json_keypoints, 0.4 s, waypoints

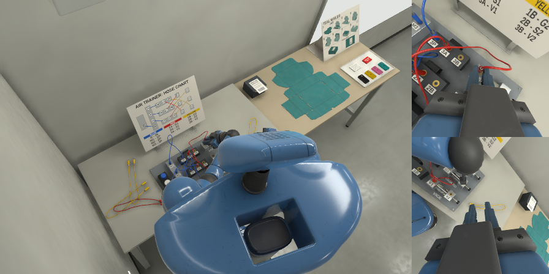R 434 -279 255, 60 30 -74, 79 -37 50, 22. L 581 -52 90, 47 50 -73, 73 -69 0, 12. Base. Camera -262 286 1586, 49 -20 -85, -32 -95 4
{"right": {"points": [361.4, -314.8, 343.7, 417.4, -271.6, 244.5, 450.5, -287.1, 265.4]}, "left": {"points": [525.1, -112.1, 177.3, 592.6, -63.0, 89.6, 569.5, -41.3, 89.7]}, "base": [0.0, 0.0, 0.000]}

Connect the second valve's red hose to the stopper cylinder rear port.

{"right": {"points": [361.3, -314.7, 343.7, 417.4, -271.5, 244.5, 450.5, -287.0, 265.4]}, "left": {"points": [526.7, -112.0, 166.2, 589.5, -59.6, 77.8, 574.9, -45.9, 77.9]}}
